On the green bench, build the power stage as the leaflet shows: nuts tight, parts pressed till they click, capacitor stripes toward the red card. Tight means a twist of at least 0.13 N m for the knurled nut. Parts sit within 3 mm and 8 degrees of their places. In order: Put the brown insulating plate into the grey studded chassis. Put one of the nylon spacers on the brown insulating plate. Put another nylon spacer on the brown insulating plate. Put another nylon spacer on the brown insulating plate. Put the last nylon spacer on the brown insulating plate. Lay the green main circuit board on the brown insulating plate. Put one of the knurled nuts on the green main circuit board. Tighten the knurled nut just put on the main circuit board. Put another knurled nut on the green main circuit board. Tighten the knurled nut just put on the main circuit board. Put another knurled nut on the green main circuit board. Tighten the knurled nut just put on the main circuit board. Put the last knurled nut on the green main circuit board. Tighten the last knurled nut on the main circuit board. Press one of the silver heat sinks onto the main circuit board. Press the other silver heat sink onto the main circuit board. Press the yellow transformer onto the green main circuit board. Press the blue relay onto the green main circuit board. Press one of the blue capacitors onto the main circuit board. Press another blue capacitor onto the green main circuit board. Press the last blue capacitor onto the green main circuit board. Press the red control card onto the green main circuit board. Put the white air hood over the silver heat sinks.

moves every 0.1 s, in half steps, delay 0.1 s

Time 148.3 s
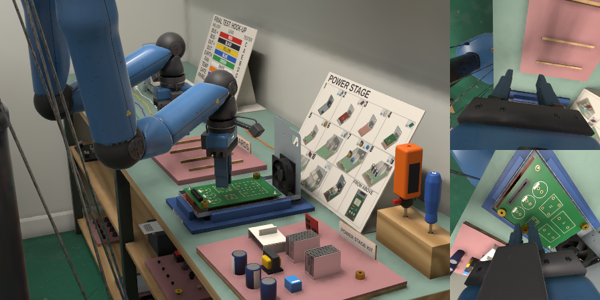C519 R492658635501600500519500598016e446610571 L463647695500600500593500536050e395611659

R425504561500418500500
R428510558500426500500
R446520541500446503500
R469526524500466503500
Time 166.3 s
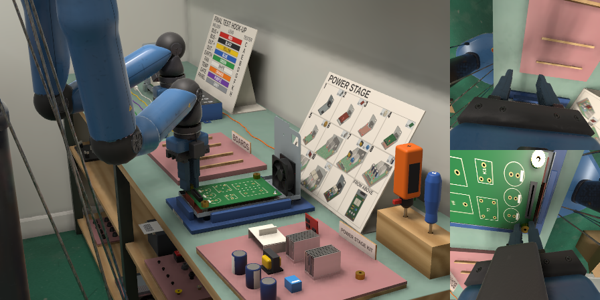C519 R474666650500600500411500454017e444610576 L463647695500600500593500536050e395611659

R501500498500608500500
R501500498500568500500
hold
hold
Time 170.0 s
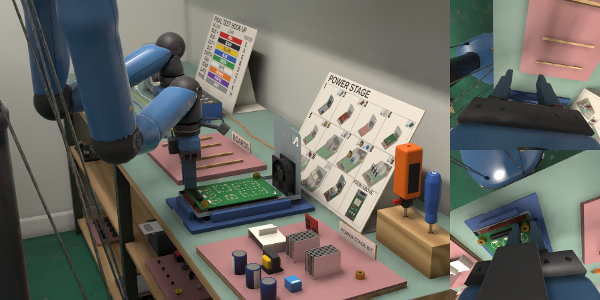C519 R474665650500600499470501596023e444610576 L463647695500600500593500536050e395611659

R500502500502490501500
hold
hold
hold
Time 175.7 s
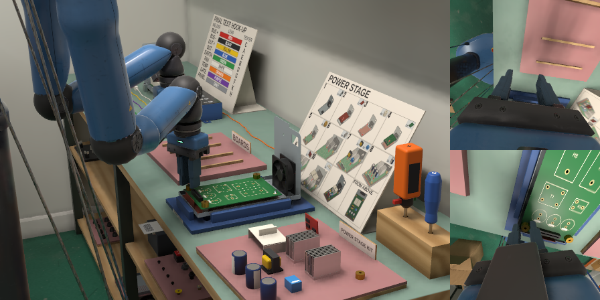C519 R474664650500600500583500445023e444610576 L463647695500600500593500536050e395611659

R500500500498386499500
R502500501500386500500
R500500500500384500500
R500500500500384500500
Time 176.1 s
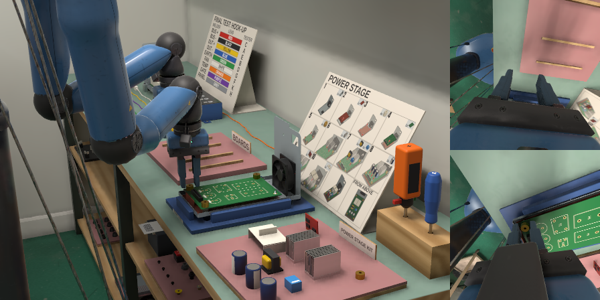C519 R474665650500600500595500530023e444610576 L463647695500600500593500536050e395611659

R500498500500384500500
R500498500500384500500
R500500500500384500500
R500502500500386500500
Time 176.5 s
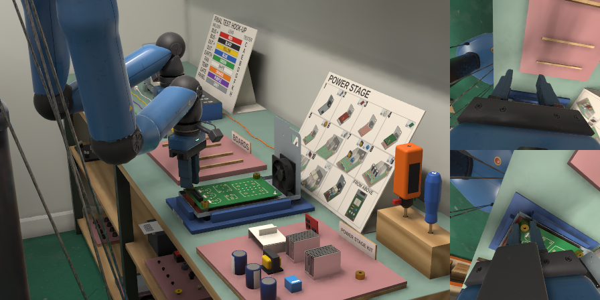C519 R474664650500600500526500597023e444610576 L463647695500600500593500536050e395611659

R500506500500386500500
R500512500500392500486
R500508500500434500500
R498502499500478500500
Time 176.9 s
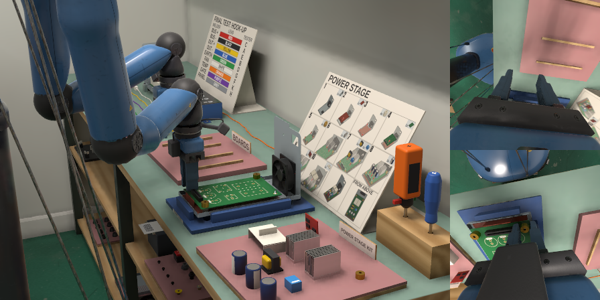C519 R474666650500600500458500591023e444610576 L463647695500600500593500536050e395611659

hold
R498500499
R498500499500500500500
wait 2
R498500499500546500500
R498500499500592500500
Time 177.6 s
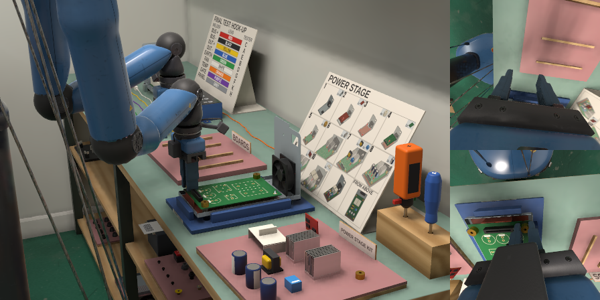C519 R474666650500600500454500589017e444610576 L463647695500600500593500536050e395611659

R498500499500606500500
R500500500500606500500
R500500500500608500500
R500500500500608500500
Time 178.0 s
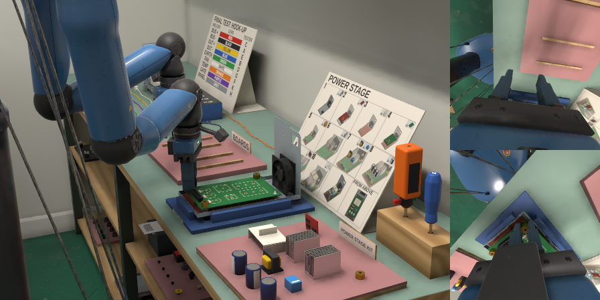C519 R474666650500600500537500593016e444610576 L463647695500600500593500536050e395611659

R500500500500608500500
R500500500500606500500
R500500500500606500500
R500500500500608500500
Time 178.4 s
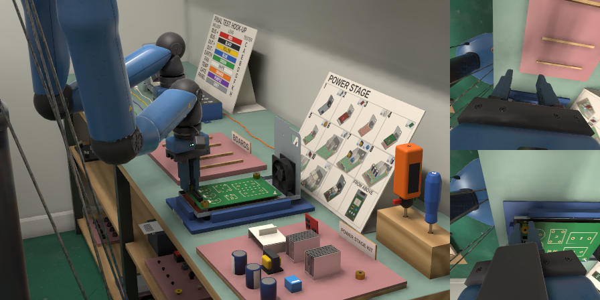C519 R474666650500600500593500536016e444610576 L463647695500600500593500536050e395611659

R500500500500608500500
R500500500500608500500
R500500500500606500500
R500500500500606500500
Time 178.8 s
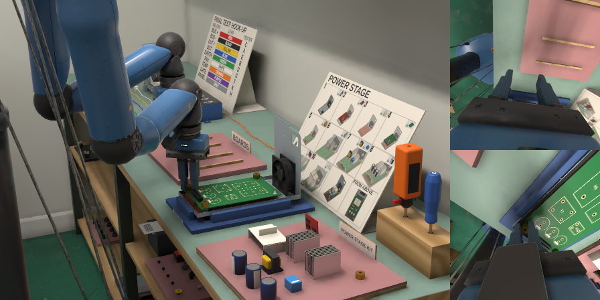C519 R474666650500600500593500464016e444610576 L463647695500600500593500536050e395611659

R500500500500608500500
R500500500500608500500
R500500500500606500500
R500500500500606500500
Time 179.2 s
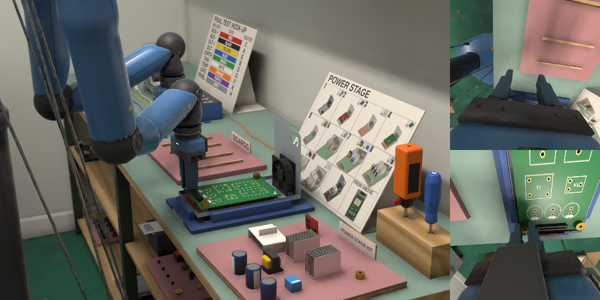C519 R474666650500600500537500407016e444610576 L463647695500600500593500536050e395611659

R500500500500608500500
R500500500500608500500
R500500500500608500500
R500500500500608500500
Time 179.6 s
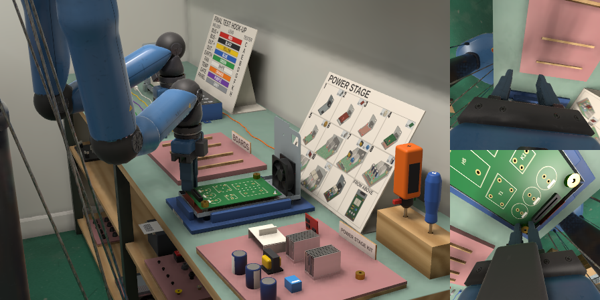C519 R474666650500600500449500414016e444610576 L463647695500600500593500536050e395611659

R500500500500608500500
R500500500500600500500
R500500500500482500500
hold
